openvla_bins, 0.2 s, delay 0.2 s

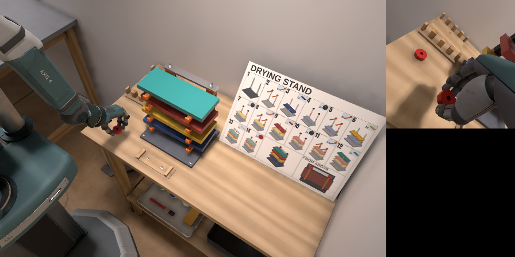R -261 1 1005, 0 61 79, 60 -64 49, 23, tips 15 28 124, 23 65 125, 6 66 125. Base. Camera 874, 1 -61 -79

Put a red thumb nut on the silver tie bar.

139 119 94 128 134 136 20 128 132 126 128 126 127 128 126 127 128 128 128
